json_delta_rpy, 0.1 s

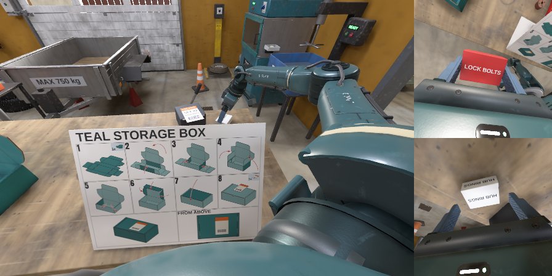R 550 -512 55, 27 12 -96, -42 91 -1, 103. L 371 267 343, 23 -10 -97, -42 -91 0, 79. Base. Head -38 42. Camera 95 -51 480, 59 -46 -67, -61 -79 0

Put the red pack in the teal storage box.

{"right": {"position": {"x": -0.1, "y": 0.4, "z": -9.5}}, "left": {"grip": 0.67}}
